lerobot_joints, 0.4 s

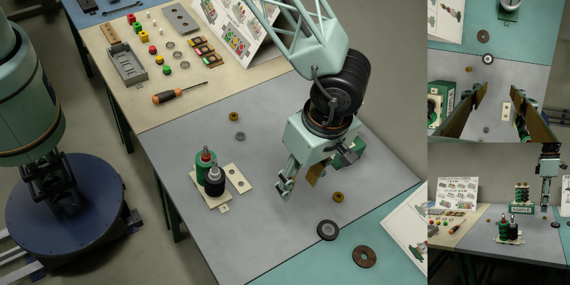R joints 53 52 85 0 44 -143, 567 -700 165, -2 2 -100, -100 0 2, 70. Torso joints 227. Camera 159 -1014 970, 29 52 -81, 87 -49 0
{"j1.pos": 52.6, "j2.pos": 52.1, "j3.pos": 85.2, "j4.pos": 0.2, "j5.pos": 44.3, "j6.pos": -142.9, "grip.pos": 40, "t1.pos": 226.6}

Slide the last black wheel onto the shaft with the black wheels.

{"j1.pos": 52.7, "j2.pos": 61.7, "j3.pos": 71.6, "j4.pos": 0.2, "j5.pos": 46.7, "j6.pos": -143.0, "grip.pos": 40, "t1.pos": 226.6}
